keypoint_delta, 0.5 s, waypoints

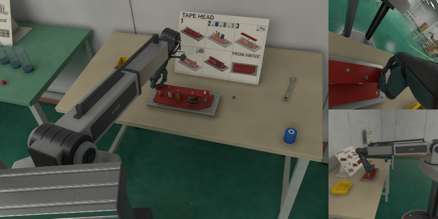R -116 976 1113, 2 100 7, -75 7 -66, 0, tips 18 36 105, 20 57 103, 7 33 70, -8 29 65, -17 31 57. Base. Camera 1058, -7 71 70, 100 10 0

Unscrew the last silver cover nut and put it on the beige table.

R502497503502501490496500498t500494500i499506501m500500500r500500499l500500499 B500500500
